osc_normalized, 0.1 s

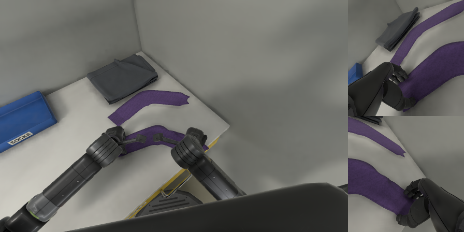R 314 -120 816, 0 0 -100, 85 -53 0, 54, tips 14 12 124, 21 81 126, 4 81 125, -13 82 122, -28 84 110. L 365 144 817, 0 0 -100, -99 -13 0, 50, tips 15 -14 125, 21 -80 126, 4 -79 125, -13 -80 122, -28 -82 109. Base. Head -10 56. Camera 63 -11 1433, 54 -10 -83, -17 -99 0

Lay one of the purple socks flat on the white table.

[-0.002, -0.002, 0.000, 0.000, 0.000, 0.000, -0.13, 0.000, 0.000, 0.000, -0.007, 0.007, 0.000, 0.000, 0.000, 0.000, 0.000, 0.000, 0.000, 0.000, 0.000, 0.000, 0.001, -0.002, -0.001, 0.000, 0.000, 0.000, -0.04, 0.000, 0.000, 0.000, 0.000, 0.000, 0.000, 0.000, 0.000, 0.000, 0.000, 0.000, 0.000, 0.000, 0.000, 0.000, 0.000, 0.000, 0.000, 0.000, 0.000]
